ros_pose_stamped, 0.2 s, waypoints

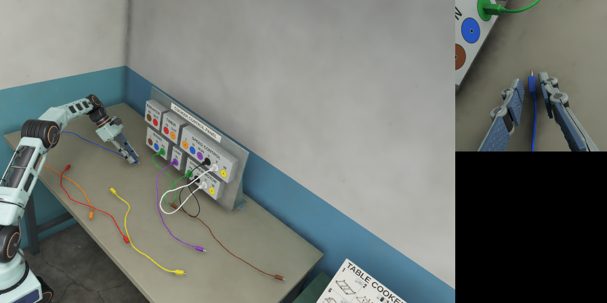R 663 222 27, 34 -62 -70, -87 -49 1, 26. Base. Camera -176 -845 1072, 68 47 -57, 66 -72 20
pose: {position: {x: 0.6625, y: 0.2217, z: 0.0269}, orientation: {x: 0.798, y: -0.464, z: 0.330, w: 0.197}}
gripper: {position: 0.0264}
base: {forward: 0.0000, left: 0.0000, turn_left: 0.000}

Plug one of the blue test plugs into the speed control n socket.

pose: {position: {x: 0.6625, y: 0.2217, z: 0.0270}, orientation: {x: 0.798, y: -0.464, z: 0.330, w: 0.197}}
gripper: {position: 0.0004}
